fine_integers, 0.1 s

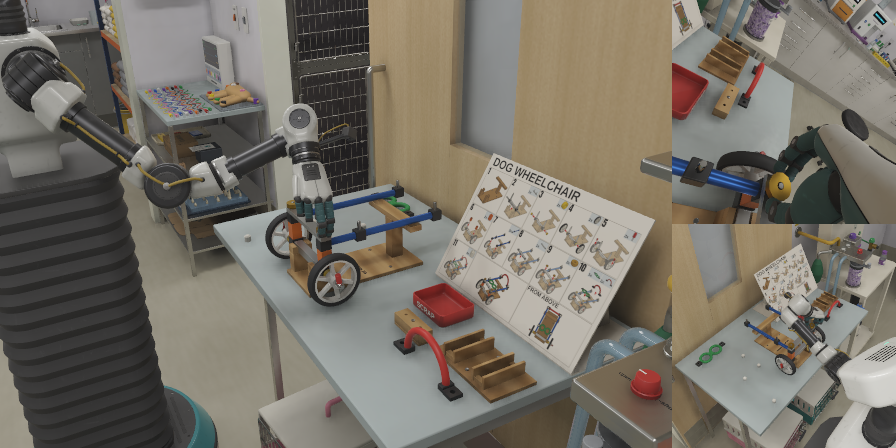R 479 -521 169, 1 0 -100, -24 -97 0, 24, tips 15 27 124, 23 67 125, 6 65 125, -10 43 56, -22 42 51. Base. Camera 0 -1630 734, 38 82 -42, 90 -44 -5
47942,-52131,16901,-31152,3795,-77,2444,1499,2675,12420,2319,6720,12475,623,6519,12457,-1019,4279,5636,-2196,4192,5101,0,0,0

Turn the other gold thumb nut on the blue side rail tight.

47994,-52186,16876,-31387,-2103,8,3307,1500,2225,12415,2322,7188,12485,626,6902,12454,-1027,4287,5701,-2158,4192,5106,21,1,3
